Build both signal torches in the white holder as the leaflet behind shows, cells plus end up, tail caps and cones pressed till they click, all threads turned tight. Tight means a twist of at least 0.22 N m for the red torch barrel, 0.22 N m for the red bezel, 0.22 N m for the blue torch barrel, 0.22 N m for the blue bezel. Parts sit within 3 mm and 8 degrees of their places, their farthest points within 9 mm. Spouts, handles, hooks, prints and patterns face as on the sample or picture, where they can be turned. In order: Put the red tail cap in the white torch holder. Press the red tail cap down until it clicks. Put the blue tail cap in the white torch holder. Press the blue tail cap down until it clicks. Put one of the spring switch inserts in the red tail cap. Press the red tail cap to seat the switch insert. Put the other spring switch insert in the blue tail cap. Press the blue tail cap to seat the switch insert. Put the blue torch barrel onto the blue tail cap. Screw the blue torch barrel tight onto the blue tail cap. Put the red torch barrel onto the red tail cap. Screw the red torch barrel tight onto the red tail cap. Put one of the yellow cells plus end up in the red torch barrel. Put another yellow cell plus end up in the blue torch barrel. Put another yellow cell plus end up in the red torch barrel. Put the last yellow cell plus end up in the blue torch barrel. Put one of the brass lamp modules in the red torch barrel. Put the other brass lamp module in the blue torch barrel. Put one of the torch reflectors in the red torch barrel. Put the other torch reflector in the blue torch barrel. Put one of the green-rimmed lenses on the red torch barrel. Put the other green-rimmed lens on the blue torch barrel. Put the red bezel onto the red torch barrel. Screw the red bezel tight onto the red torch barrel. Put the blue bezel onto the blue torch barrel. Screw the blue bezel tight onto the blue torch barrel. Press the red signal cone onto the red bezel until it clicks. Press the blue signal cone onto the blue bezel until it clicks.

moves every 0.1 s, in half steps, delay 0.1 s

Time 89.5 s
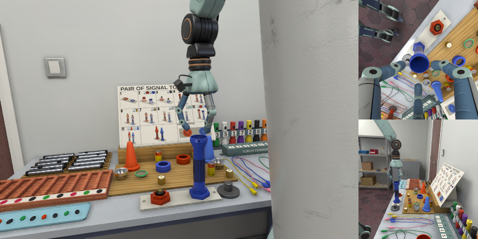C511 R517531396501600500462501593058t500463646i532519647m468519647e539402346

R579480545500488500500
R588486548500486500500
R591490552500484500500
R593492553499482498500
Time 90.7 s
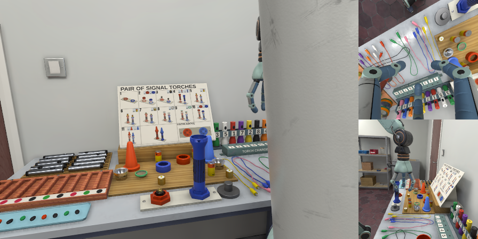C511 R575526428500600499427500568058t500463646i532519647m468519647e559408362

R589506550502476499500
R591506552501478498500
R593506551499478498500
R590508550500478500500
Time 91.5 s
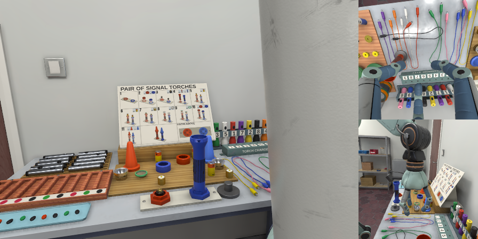C511 R615529451500600499408500540058t500463646i532519647m468519647e580428379

R586520547502486499500
R578524543502488499500
R555526533501492498500
R532524520
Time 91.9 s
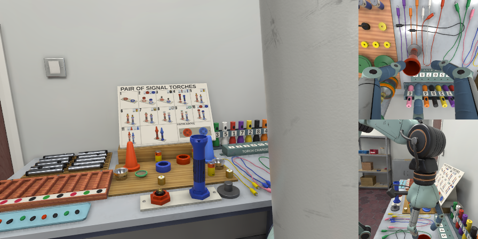C511 R632534461499600499405500530058t500463646i532519647m468519647e591446387

R513512509
hold
hold
R497510503
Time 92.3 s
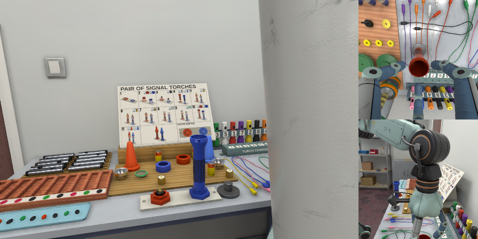C511 R635536462500600500405500530058t500463646i532519647m468519647e594452389

R495522505
R497526503
R500524500
R500520500
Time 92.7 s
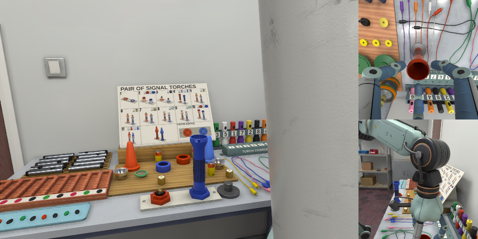C511 R634540463500600499405500530058t500463646i532519647m468519647e594454390

R500516500
R500510500
hold
hold
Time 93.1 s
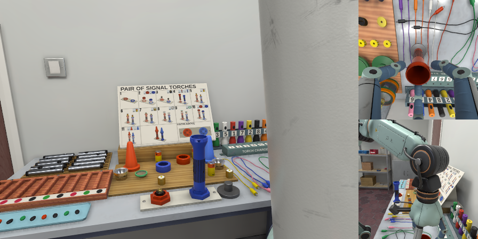C511 R634543463500600500405500530058t500463646i532519647m468519647e594456390

hold
Rt500504501i495497500m505497500
hold
Rt500505500i495497500m505497500
Rt500506500i495497500m505497500
Rt500506500i495497500m505497500
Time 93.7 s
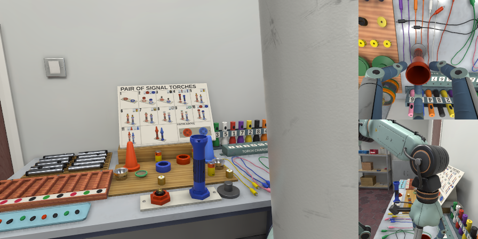C511 R634543463500600500405500530049t500467647i528516647m472516647e594456390

Rt500501499i498499499m502499499
Rt500506498i492495497m508495497
Rt500512495i485491493m515491493
Rt500516494i481489491m519489491
hold
R500492500i482489492m518490492
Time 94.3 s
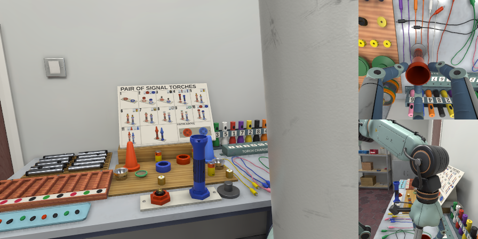C511 R634543463500600500405500530044t500470646i526515646m474515646e594456390

R500478500
R500464500t500514495
R498454499
R481454497500498500500
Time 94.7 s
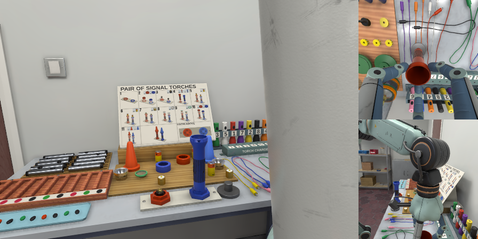C511 R634538463500600500405500530044t500470646i526515646m475515646e594454389

R450464493500492500500
R424472488500484500500
R404476483500474500500
R396482477498466501500
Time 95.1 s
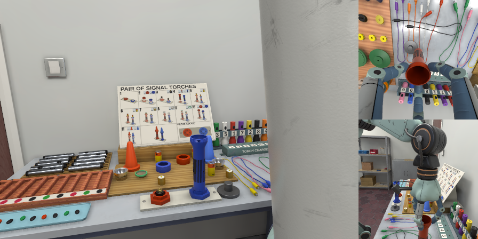C511 R622531461500600500402500521044t500470646i526515646m475515646e588443387

R393486473499460502500
R395490471501456502500
R394490469500454500500
R395492467498452501500
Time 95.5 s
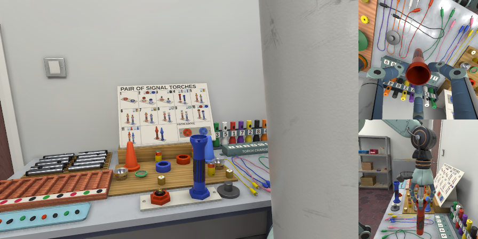C511 R599528455500600500400500490044t500470646i526515646m475515646e575429382

R395494465498450501500
R398494462498450501500
R400494459500446500500
R402496459501446502500
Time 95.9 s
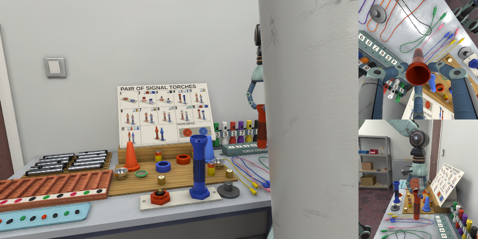C511 R576527447501600500411500453044t500470646i526515646m475515646e563420375

R399498455499444502500
R402498454498446501500
R404498454500446500500
R403500450500444500500
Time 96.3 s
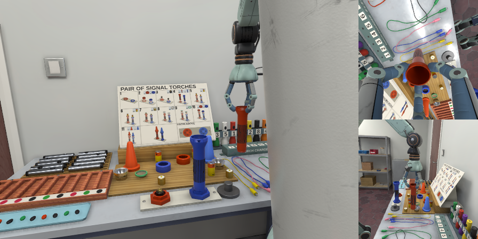C511 R554527437501600500439500421044t500470646i526515646m475515646e553413368

R403500448498444501500
R404500445498446501500
R406502443499446502500
R407502442499448502500
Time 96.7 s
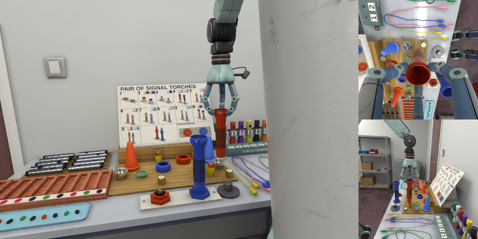C511 R533527425501600500477500403044t500470646i526515646m475515646e545409361

R407504441498450501500
R411504439500452500500
R412506435501452502500
R413508433499456502500
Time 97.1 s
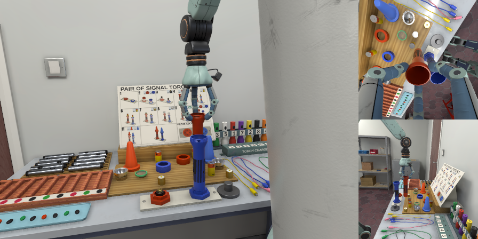C511 R513528412501600500515500401044t500470646i526515646m475515646e538406354

R413510433499460502500
R417514432498464501500
R423518432498470501500
R439520444499478502500
